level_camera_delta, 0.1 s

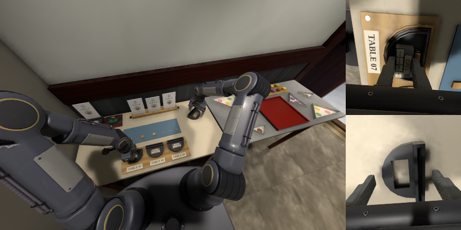R 174 690 549, 0 100 0, -76 0 65, 96. L -238 682 218, 0 100 0, -24 0 97, 27. Base. Camera 727, 0 80 60, 100 0 0

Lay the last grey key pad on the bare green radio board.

R500518500500500500500 L500506500500500500495 B500500500
